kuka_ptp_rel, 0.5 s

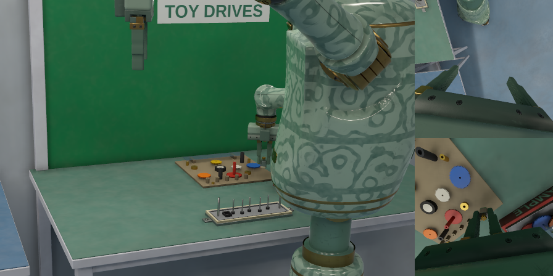R joints -37 33 47 86 78 -96 -94, 88 -631 864, 0 0 -100, -99 14 0, 18. L joints 134 42 -113 94 159 -117 86, 443 241 1337, 0 0 -100, 0 100 0, 110. Torso joints 468. Base. Camera 367 1528 1550, -4 -96 -27, -100 3 3

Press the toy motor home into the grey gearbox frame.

R: PTP_REL {A1 -2.70, A2 -5.67, A3 -6.19, A4 24.71, A5 -0.72, A6 -10.44, A7 40.61}
R: GRIP(0.0)
